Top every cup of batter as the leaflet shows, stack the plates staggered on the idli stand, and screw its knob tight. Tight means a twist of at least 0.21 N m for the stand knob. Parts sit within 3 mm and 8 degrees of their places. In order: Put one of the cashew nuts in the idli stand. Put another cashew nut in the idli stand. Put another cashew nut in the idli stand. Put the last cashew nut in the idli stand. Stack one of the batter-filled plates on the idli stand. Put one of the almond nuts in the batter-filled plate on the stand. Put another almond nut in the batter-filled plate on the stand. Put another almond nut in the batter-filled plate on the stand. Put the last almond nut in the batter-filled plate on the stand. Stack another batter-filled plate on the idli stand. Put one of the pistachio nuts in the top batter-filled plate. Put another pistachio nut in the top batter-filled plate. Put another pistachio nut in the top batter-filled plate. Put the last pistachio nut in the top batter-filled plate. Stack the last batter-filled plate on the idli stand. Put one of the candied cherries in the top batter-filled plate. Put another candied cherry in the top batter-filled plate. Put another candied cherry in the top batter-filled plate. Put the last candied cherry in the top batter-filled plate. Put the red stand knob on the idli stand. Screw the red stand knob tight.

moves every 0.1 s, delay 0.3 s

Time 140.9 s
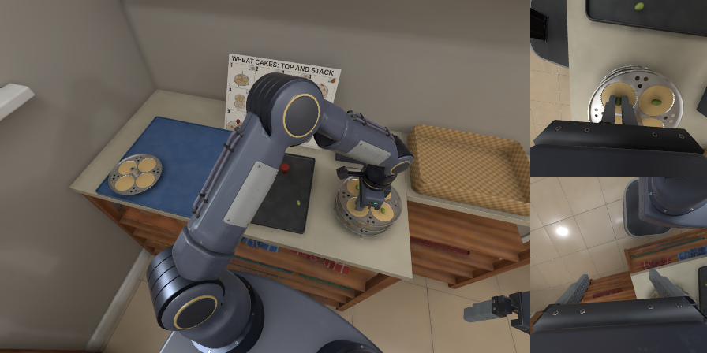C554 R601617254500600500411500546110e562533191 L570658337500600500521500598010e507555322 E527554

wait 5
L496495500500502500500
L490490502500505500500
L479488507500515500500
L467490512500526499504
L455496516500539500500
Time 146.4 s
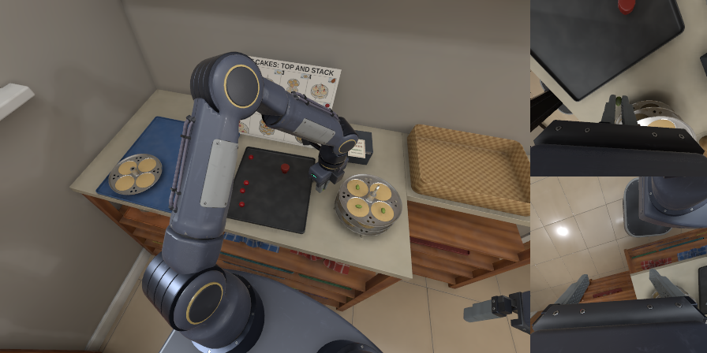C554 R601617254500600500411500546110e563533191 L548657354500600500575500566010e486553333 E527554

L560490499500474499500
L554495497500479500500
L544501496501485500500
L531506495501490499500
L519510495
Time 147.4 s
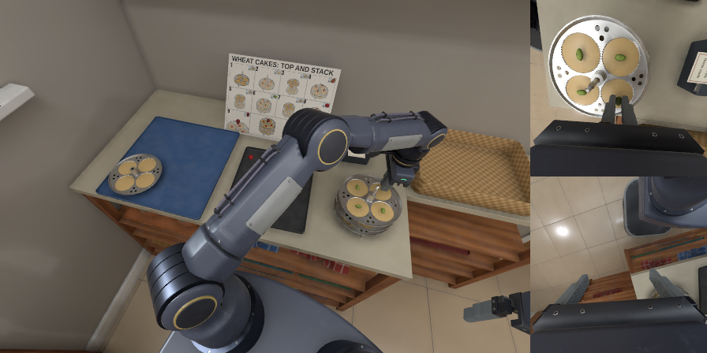C554 R601617254500600500411500546110e562533191 L592653351500600500520500598010e522572324 E527554

hold
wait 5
L498502499500499500500
L498505499
L498507500500498500500
L498507500500498500510
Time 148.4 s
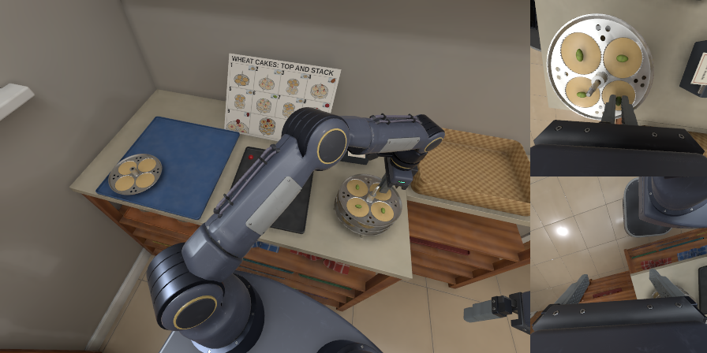C554 R601617254500600500411500546110e562533191 L591655351500600500520500598010e521572324 E527554

hold
hold
hold
hold
hold
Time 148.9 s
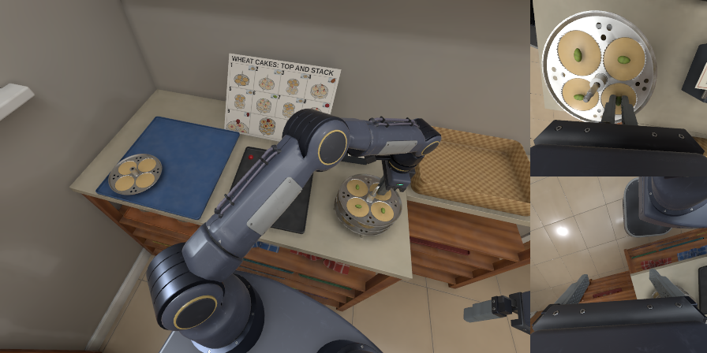C554 R601617254500600500411500546110e562533191 L591658351500600500517500598011e522573324 E527554

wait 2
L501493501
L501486503
L496478507
L485475510
L466477512
L449482512500500500520
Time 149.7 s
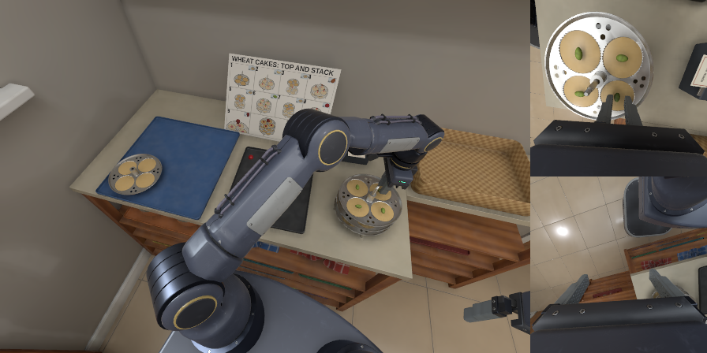C554 R601617254500600500411500546110e562533191 L591654352500600500517500598020e522573324 E527554

L436488513
L434493511
L432496510
L431497510500499500500
L432499510
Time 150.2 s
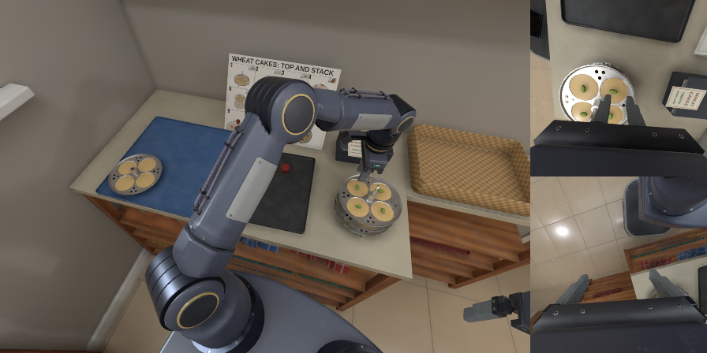C554 R601617254500600500411500546110e562533191 L570646358500600500517500598034e506559327 E527554

L433501509500498501500
L432502509500498501500
L433502508500498500500
L433502508500498500500
L433503508
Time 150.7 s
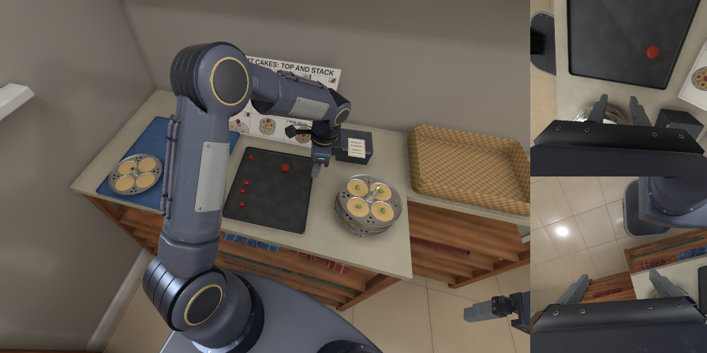C554 R601617254500600500411500546110e562533191 L535645363500600500515500599040e482546327 E527554

L431504509500498501500
L432504508
L432505508500497500500
L434505507
L432505508500498500500
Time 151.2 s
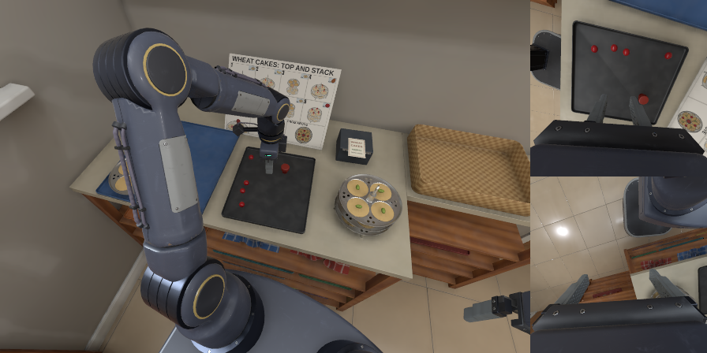C554 R601617254500600500411500546110e563533191 L501647369500600501512499599040e461541323 E527554

L432505508500498501500
L432506508500497501500
L432506507
L432506507500498500500
L433506508500498500500
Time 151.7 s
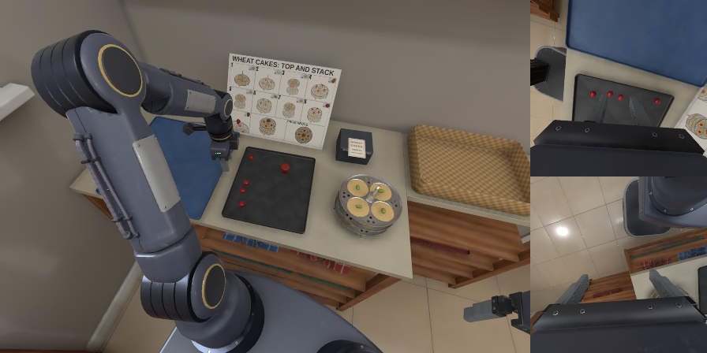C554 R601617254500600500411500546110e563533191 L467650373500600500508500600040e447540318 E527554

L433507507500498500500
L433508507500498500500
L433508507
L432508507501498501500
L434508507
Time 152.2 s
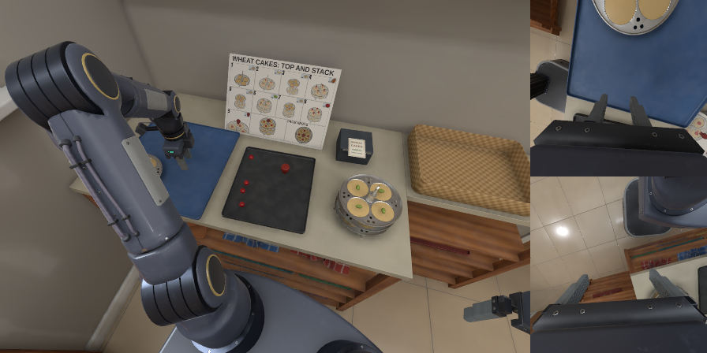C554 R601617254500600500411500546110e563533191 L433654377501600500505500600040e438543318 E527554

L436508507500498501500
L442508506
L452507505
L463506503
L474505502501500500500
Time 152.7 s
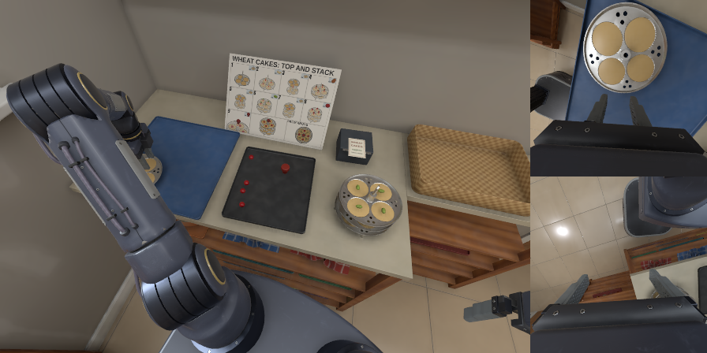C554 R601617254500600500411500546110e563533191 L399658382500600500502500600040e427553323 E527554

L483503501
L489502501
L494501500
L496501500
hold
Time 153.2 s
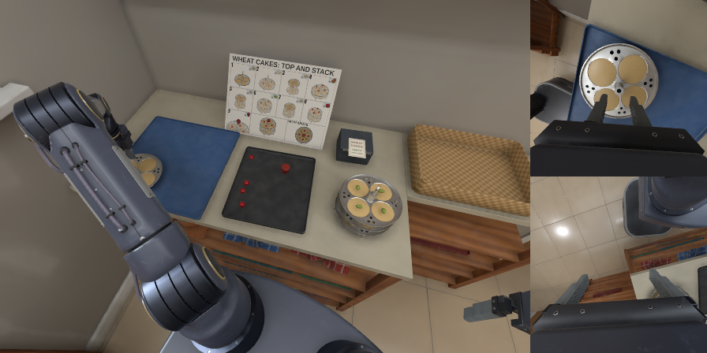C554 R601617254500600500411500546110e563533191 L384662384500600500502500600040e419562326 E527554

hold
L501499499
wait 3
L501499499
L502499499
hold
hold
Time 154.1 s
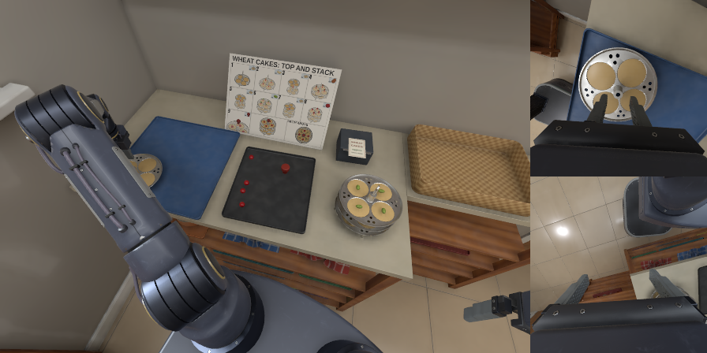C554 R601617254500600500411500546110e563533191 L382662384500600500502500600040e418564327 E527554

hold
L501505499
L501511498
L501518498
L501520498
L501518498
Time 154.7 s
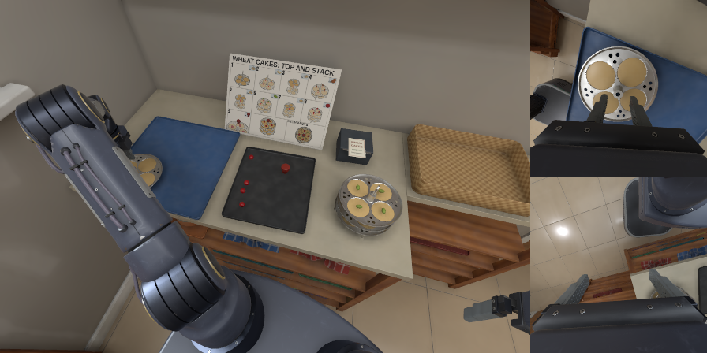C554 R601617254500600500411500546110e563533191 L383664384500600500502500600040e418564327 E527554

L500512499
L500505499
hold
hold
L501499500500500500471
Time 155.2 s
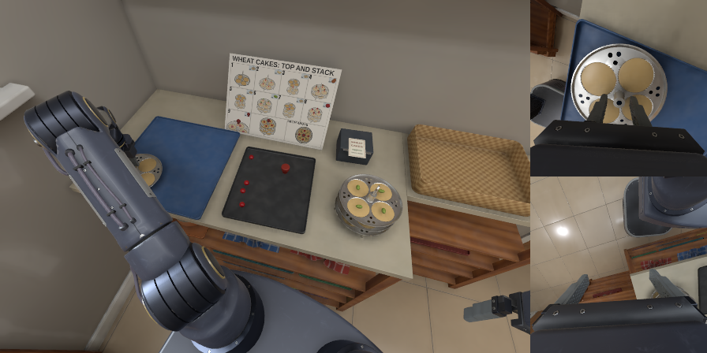C554 R601617254500600500411500546110e563533191 L383672383500600500502500600040e417568329 E527554

L501499500
hold
hold
hold
hold
hold
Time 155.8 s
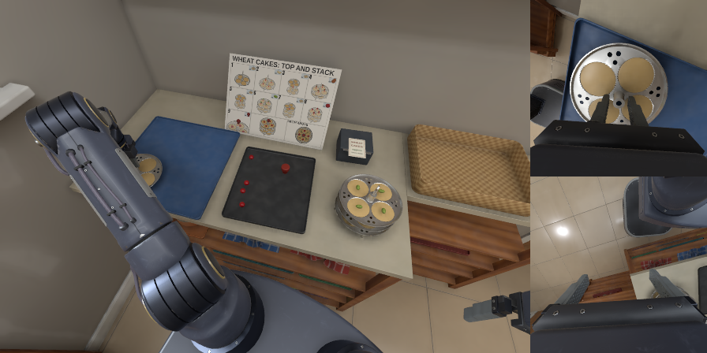C554 R601617254500600500411500546110e563533191 L383673384500600500502500600026e417569329 E527554

hold
L505494498
L513489496
L529482494500499500500
L544478491500498500500
L556477489500497500500
L563477487500496500500
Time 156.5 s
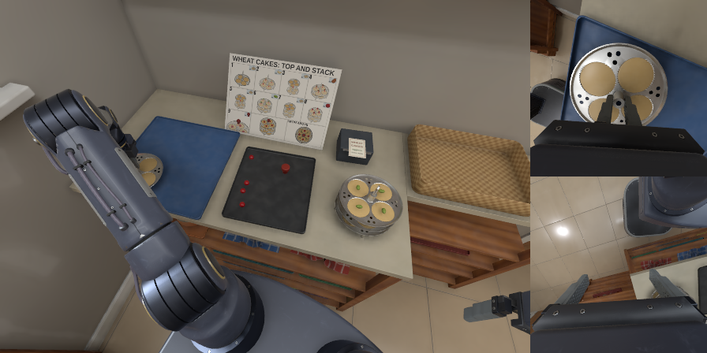C554 R601617254500600500411500546110e563533191 L386671383500600500502500600019e418566328 E527554

L566478486500496500500
L568478486500496500500
L568479486499496500500
L567480486499496499500
L569481486500495499500
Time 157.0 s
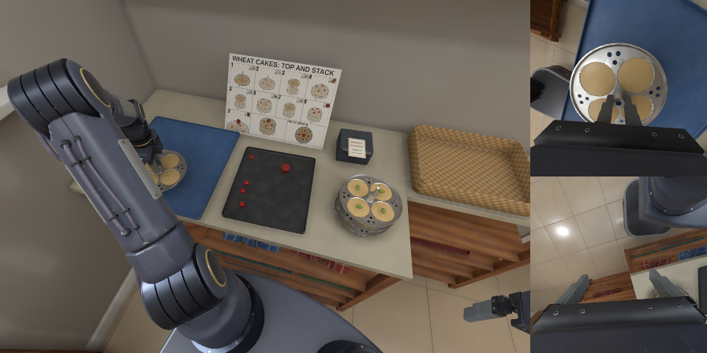C554 R601617254500600500411500546110e563533191 L413660377500600501496499600019e431549321 E527554

L567482486500495499500
L569482486500496500500
L568482487500496500500
L568482487500496500500
L569482486500495499500
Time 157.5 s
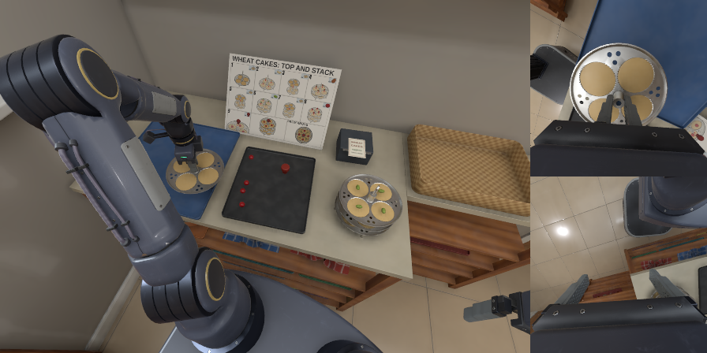C554 R601617254500600500411500546110e563533191 L448651370500600500488500599019e442539313 E527554

L568484486500495499500
L567485486499495499500
L568484487499496500500
L567484487500496500500
L567485487500496499500
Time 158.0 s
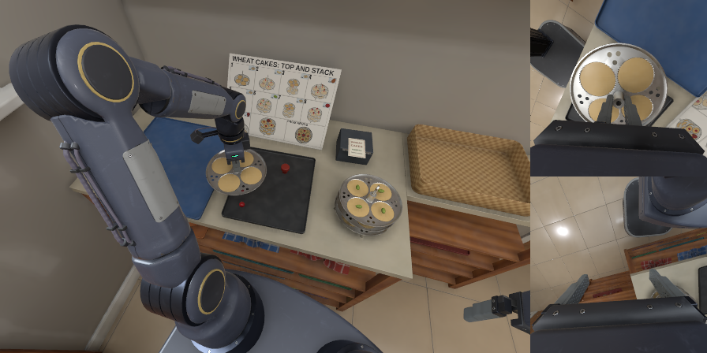C554 R601617254500600500411500546110e563533191 L482643364500600501480499598019e450535311 E527554

L568486486500495499500
L569486486500495500500
L569486486501496500500
L568487486500496499500
L567488486500496499500
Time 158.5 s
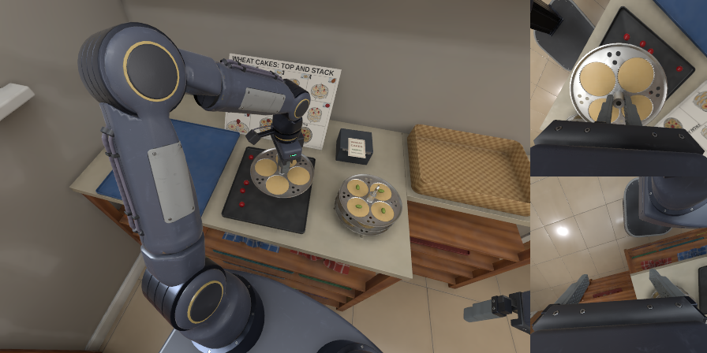C554 R601617254500600500411500546110e563533191 L517635357500600500472500596019e464536316 E527554

L567490486500496499500
L566491486500497499500
L562494487500497499500
L554496489501497500500
L541500492
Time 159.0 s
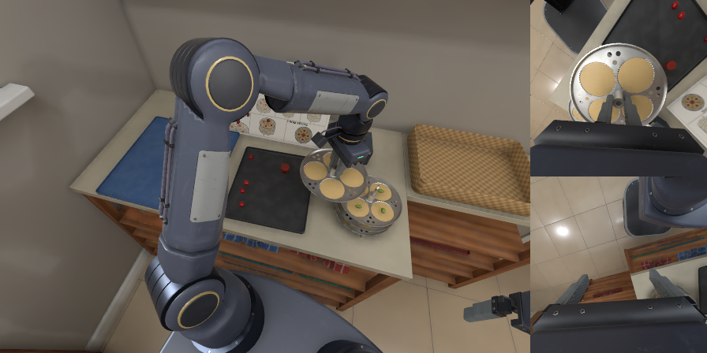C554 R601617254500600500411500546110e562533191 L552629350500600500465500594019e487541319 E527554

L529502494
L517504496500500499500
L510504498
L504504499
L502502499
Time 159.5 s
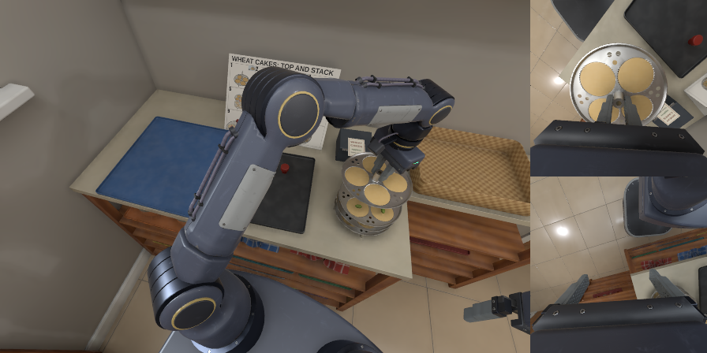C554 R601617254500600500411500546110e562533191 L578629344499600500461499592019e507551318 E527554

hold
hold
hold
hold
L498499500
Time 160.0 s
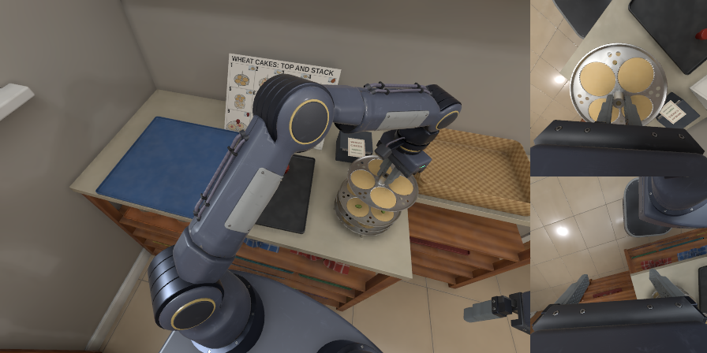C554 R601617254500600500411500546110e562533191 L581631344500600500461500592019e510553318 E527554

L496499500
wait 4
L500500499
L501502500
L501504500
L499504500
L498504500
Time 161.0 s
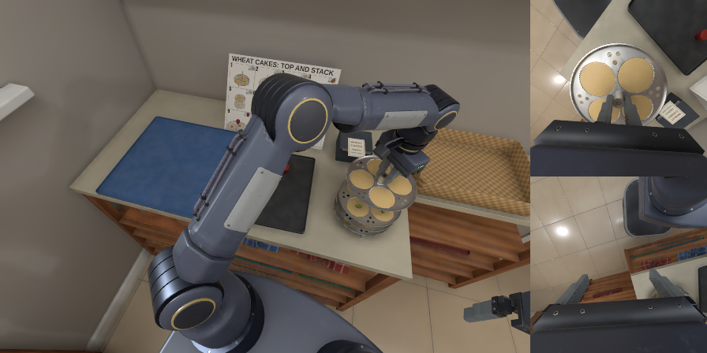C554 R601617254500600500411500546110e562533191 L581631344500600500461500592019e509553318 E527554

L499504500
L499505500
L499505499
L498504499
L498504499
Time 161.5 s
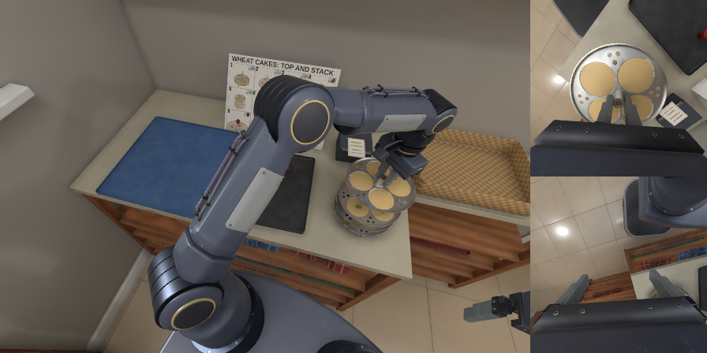C554 R601617254500600500411500546110e562533191 L581634344500600500461500592019e510554318 E527554

L499502500
L499500500
hold
hold
L499504500
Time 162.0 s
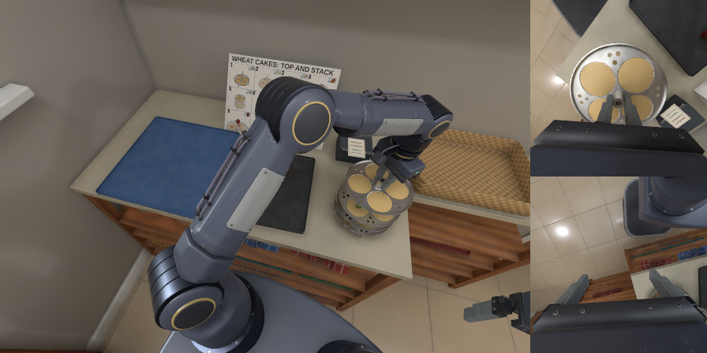C554 R601617254500600500411500546110e562533191 L581637344500600500461500592019e511554319 E527554

L499510500
L498518500
L498520500
L499517499
L499512500500500500519
hold
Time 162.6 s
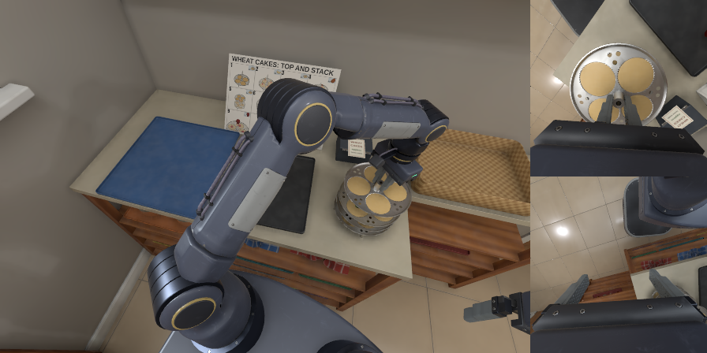C554 R601617254500600500411500546110e562533191 L581641344500600500461500592019e511556319 E527554

L498502500
hold
hold
L499499499
hold
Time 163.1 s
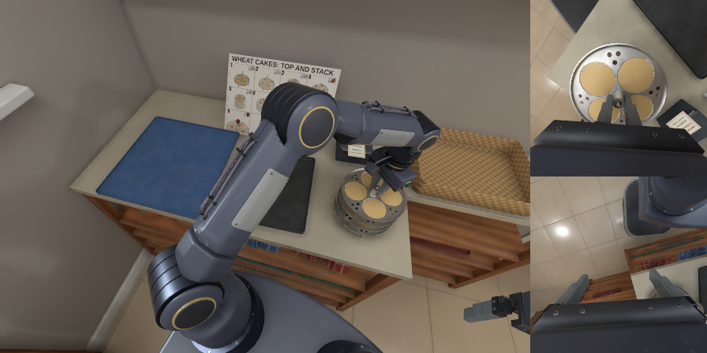C554 R601617254500600500411500546110e562533191 L581647344500600500461500592025e513558320 E527554

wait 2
L499493500
L498485500500500500494
L495475500499498501500
L488471501499497503500
L475476505498496504500
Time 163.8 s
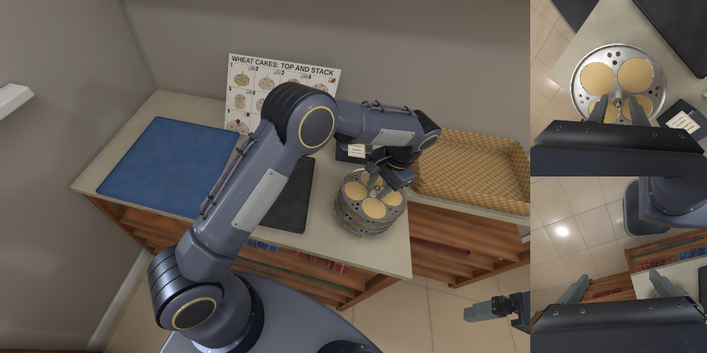C554 R601617254500600500411500546110e562533191 L581645344500600500461500592038e513558320 E527554

L460486508498496505500
L446499512497495505500
L438506513498496504500
L435513514498496503500
L437516513498497503500
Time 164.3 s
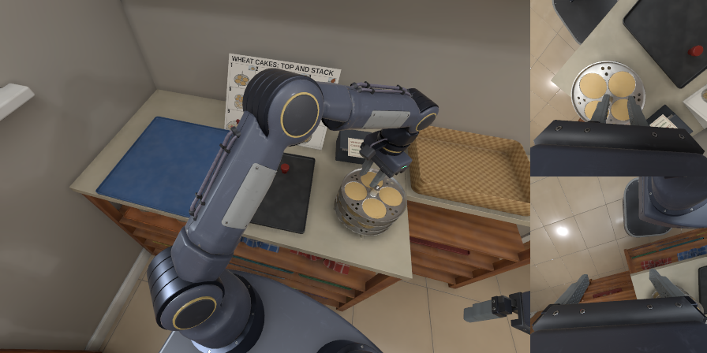C554 R601617254500600500411500546110e562533191 L569635347494600497456500590032e506552320 E527554

L438519513498498503500
L437521513499498503500
L438522513499498502500
L439522513499498502500
L440523512
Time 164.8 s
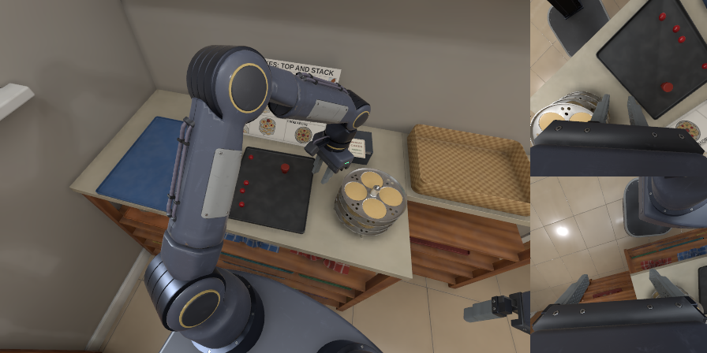C554 R601617254500600500411500546110e562533191 L538643354489599493451500587032e488545323 E527554

L439524513500499502500
L440525512
L442525512499499501500
L450522510
L457520508
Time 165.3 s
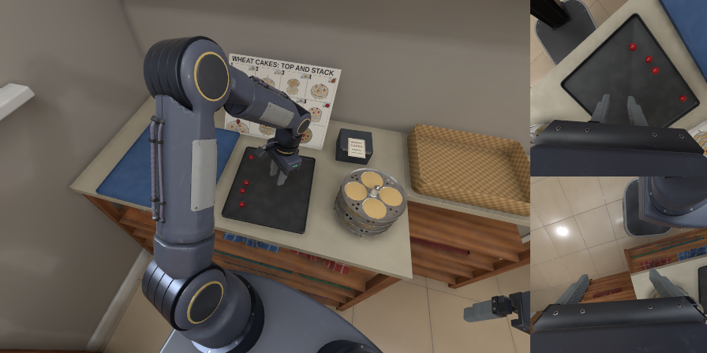C554 R601617254500600500411500546110e562533191 L507656361486599492449500586032e474544326 E527554

L468516505
L477512504
L486508503
L491505501
L495503500
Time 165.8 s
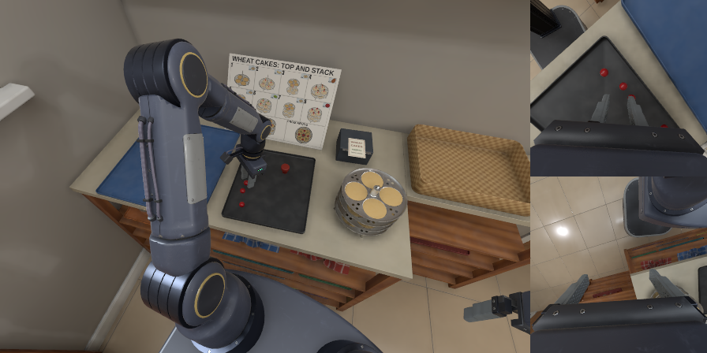C554 R601617254500600500411500546110e563533191 L485666366486599491448501586032e465547331 E527554

L497502499
hold
hold
hold
hold
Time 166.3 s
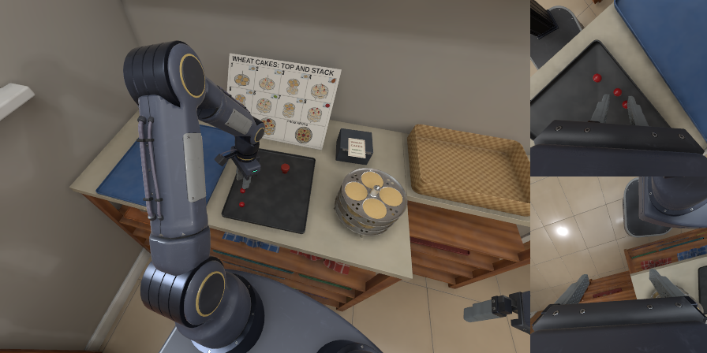C554 R601617254500600500411500546110e563533191 L481669367486599491448500586032e464549332 E527554

hold
L501500500
hold
L501499499
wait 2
L498506498500500500497
L498512497500500500496
L497519496
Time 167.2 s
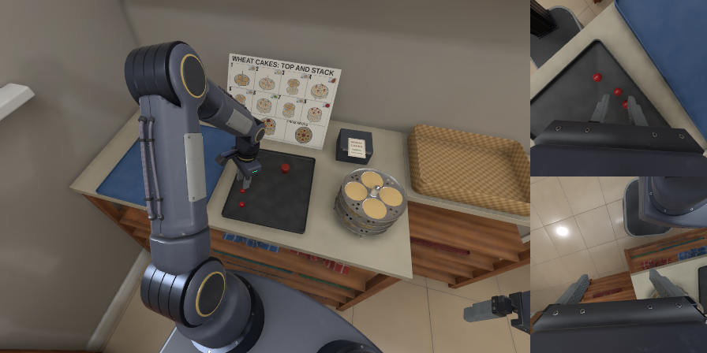C554 R601617254500600500411500546110e563533191 L482669367486599491448500586032e464549332 E527554

L496521496
L497519497500500500497
L498513497
L500506498
L500501499
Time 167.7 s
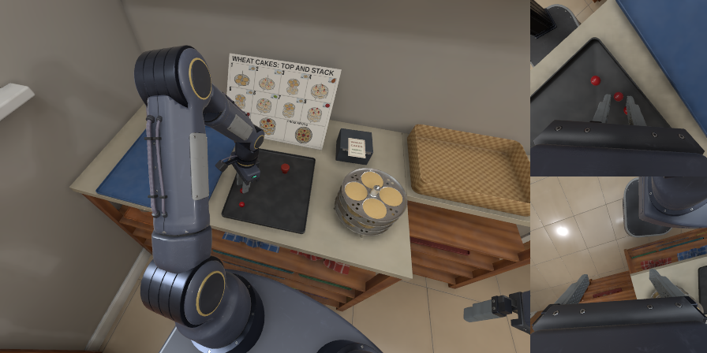C554 R601617254500600500411500546110e563533191 L481676366485598491448500586028e466552335 E527554

L500499500
L500499500501500500497
L500499499501500500496
hold
L499499500500500500497
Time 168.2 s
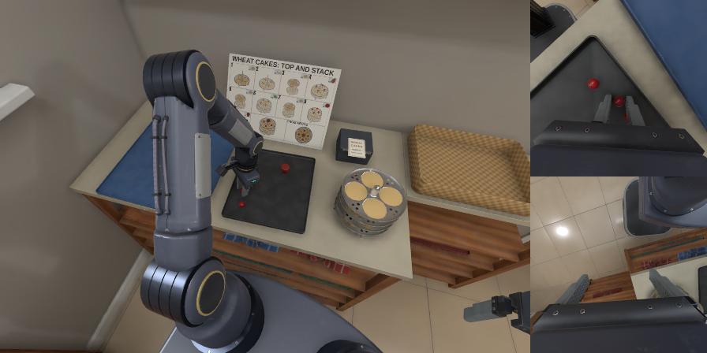C554 R601617254500600500411500546110e563533191 L480679365485598491448500586025e467554337 E527554

hold
L499500499500500500497
hold
hold
hold
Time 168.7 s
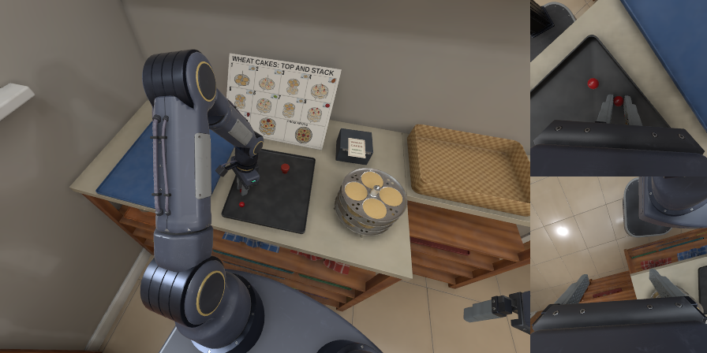C554 R601617254500600500411500546110e563533191 L480679365485599491448500586019e467554337 E527554

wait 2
L502493499
L507486497
L519477493
L531471488500499500500
L545468484
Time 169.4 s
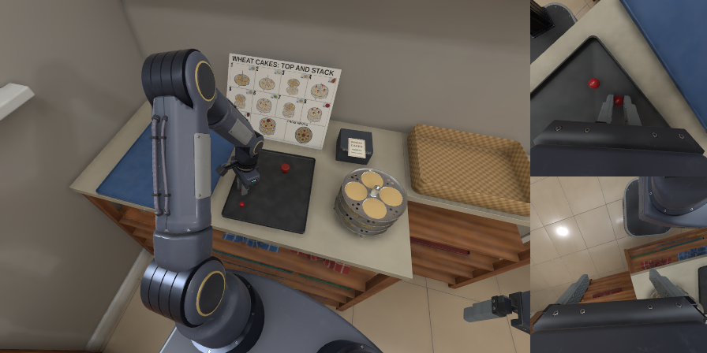C554 R601617254500600500411500546110e563533191 L481678365485599491448500586018e467554337 E527554

L552468481
L558470480
L559472479500499500500
L559475479
L560476478
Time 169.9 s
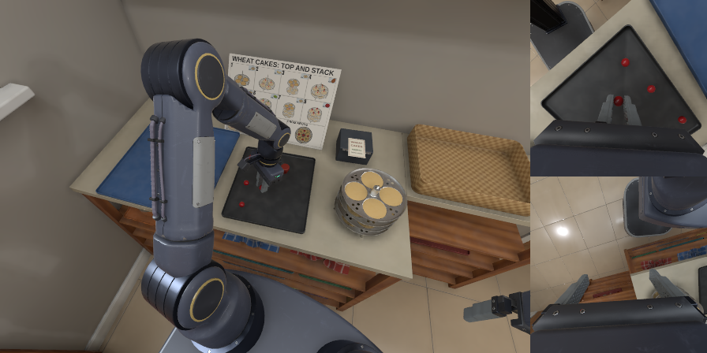C554 R601617254500600500411500546110e563533191 L501663358485599491447500585018e472546329 E527554

L561478478499499500500
L561479478
L561481478
L561483478500499499500
L561485479
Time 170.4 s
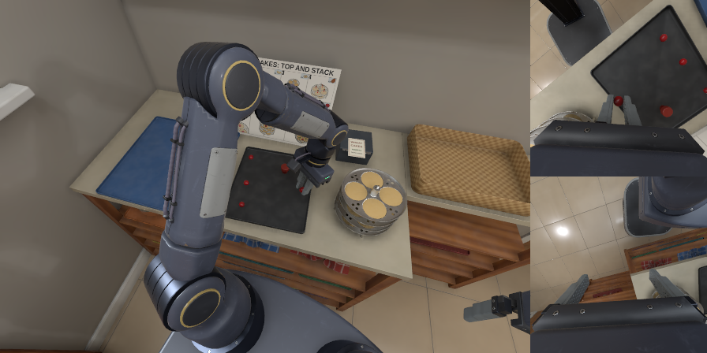C554 R601617254500600500411500546110e562533191 L532651347485598491446500584018e486544323 E527554

L561487479
L554492481
L546497483500499500500
L535502487
L524505491
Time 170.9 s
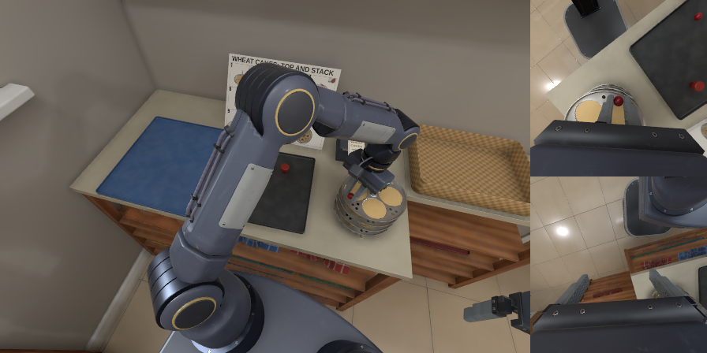C554 R601617254500600500411500546110e562533191 L563643337485598491445500584018e504549318 E527554

L513506495
L506506497
L502505499
L500504499
L499502500
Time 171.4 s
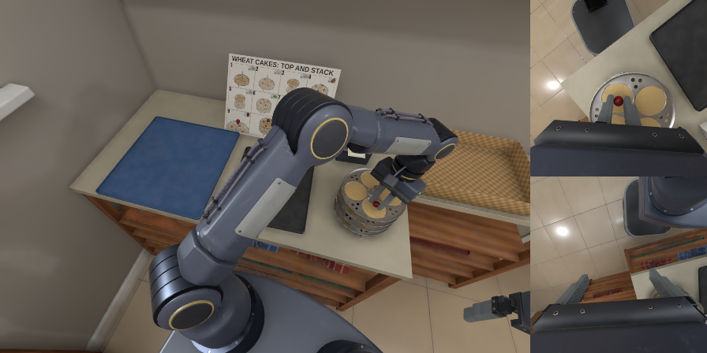C554 R601617254500600500411500546110e562533191 L577645331485598490444500583018e517557315 E527554

hold
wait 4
L497499500
hold
hold
hold
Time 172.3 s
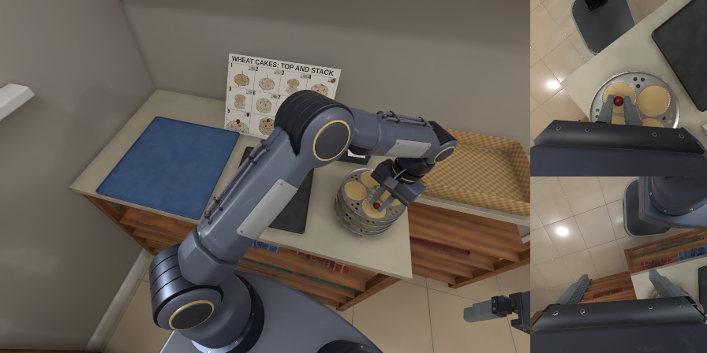C554 R601617254500600500411500546110e562533191 L578647331485598490444500583018e518558315 E527554

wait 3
L499502499
L500505499
L500507500
L500506500500500499510
L499504500
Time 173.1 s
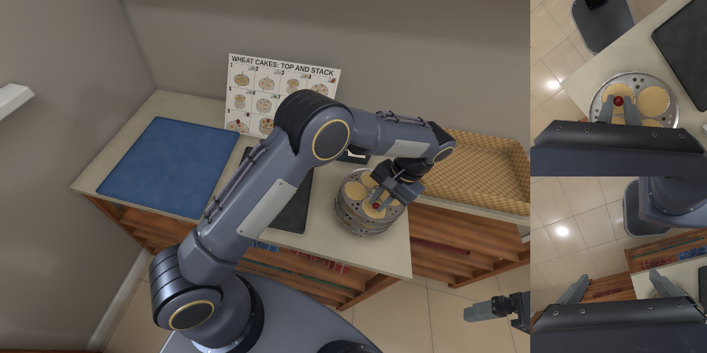C554 R601617254500600500411500546110e562533191 L578647331485598490445500583018e517558315 E527554

L498501499500500500500
hold
L499499500
hold
hold
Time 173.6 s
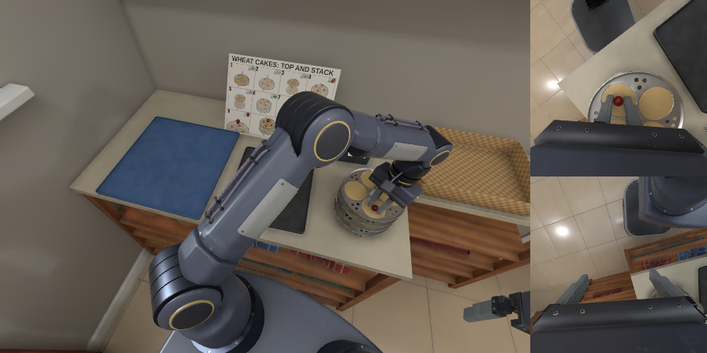C554 R601617254500600500411500546110e562533191 L578650331485598490445500583027e518559316 E527554

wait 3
L498493500
L495487500500500500504
L485484502
L472487505
L455494510
L443501512e459477510
